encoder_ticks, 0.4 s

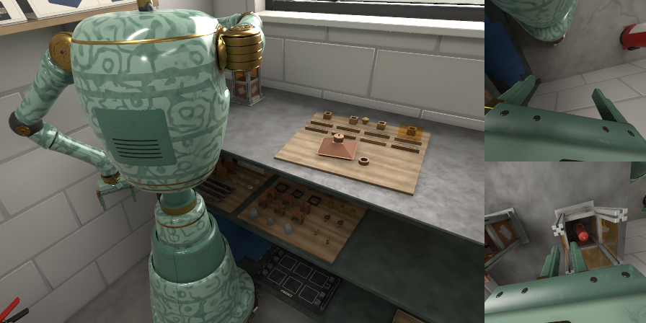R joints 94 1 -98 56 126 -100 25, 547 -1 1037, 0 0 -100, -88 48 0, 22. L joints -10 52 -55 97 33 -55 104, 131 324 646, 1 1 -100, -56 83 0, 110. Torso joints 402. Base. Camera -817 -393 1497, 82 16 -54, 16 -99 -6
3122,2058,928,2687,3479,906,2328,22,1938,2637,1425,3148,2426,1426,3227,110,402,0,0,2048

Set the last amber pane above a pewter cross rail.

3149,2062,938,2694,3508,875,2344,22,1938,2637,1425,3148,2426,1426,3227,110,402,0,0,2048
